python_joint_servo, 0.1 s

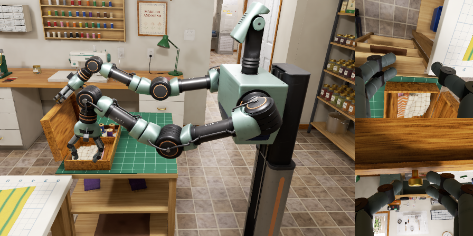R joints 74 1 42 1 -69 -91, 859 -240 1133, 73 2 -69, -2 100 0, 34, tips 0 -26 145, 12 25 146, -12 25 147. L joints 60 -14 63 -10 -115 -167, 669 116 1031, 14 1 -99, 98 10 14, 50, tips 0 34 145, 12 -33 146, -12 -33 146. Torso joints 700. Base. Camera 410 1027 1582, -8 -92 -40, -100 7 3
right.servo_j([1.287, 0.009, 0.728, 0.024, -1.199, -1.592])
right.gripper.move(0.034)
right.move_thumb(0.000, -0.026, 0.145)
right.move_index(0.012, 0.025, 0.146)
right.move_middle(-0.012, 0.025, 0.147)
left.servo_j([1.042, -0.251, 1.098, -0.177, -2.003, -2.919])
left.gripper.move(0.050)
left.move_thumb(0.000, 0.034, 0.145)
left.move_index(0.012, -0.033, 0.146)
left.move_middle(-0.012, -0.033, 0.146)
torso.move(0.700)
base.move(0.000, 0.000, 0.000)

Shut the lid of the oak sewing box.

right.servo_j([1.335, 0.005, 0.632, 0.015, -1.169, -1.594])
